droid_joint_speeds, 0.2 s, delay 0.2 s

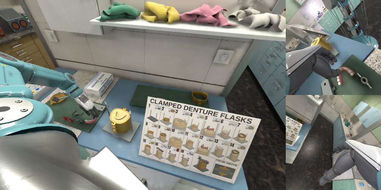R joints 68 109 -15 111 111 -98 15, 252 -467 548, 0 0 -100, 100 1 0, 96, tips 15 -12 123, 21 106 124, 4 106 125. L joints 67 89 -115 71 153 -61 -130, 225 553 64, 0 0 -100, -25 97 0, 25, tips 15 -27 124, 24 -67 125, 6 -68 125. Torso joints 489. Base. Head 40 44. Camera 86 53 640, 55 46 -70, 64 -77 0

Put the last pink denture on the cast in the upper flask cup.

[0.01, 0.00, 0.00, 0.00, 0.00, 0.00, 0.00, 0.00, 0.000, 0.000, 0.000, 0.000, 0.000, 0.000, 0.000, 0.000, 0.000, -0.01, -0.01, 0.00, -0.02, 0.01, -0.02, -0.02, 0.68, 0.000, 0.000, 0.000, 0.000, 0.000, 0.000, 0.000, 0.000, 0.000, 0.000, 0.000, 0.000, 0.00, 0.00, 0.00]
